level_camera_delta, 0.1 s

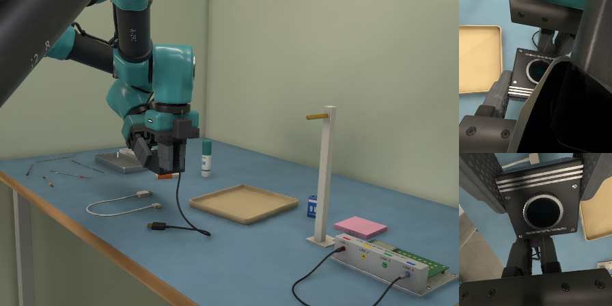R -106 252 1018, -1 100 1, 81 0 59, 14. L -135 255 1084, 48 58 -66, -81 1 -58, 60. Camera 1173, 1 22 98, 100 -4 0

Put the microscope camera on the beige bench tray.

R497500504501500500486 L505500492499501499490
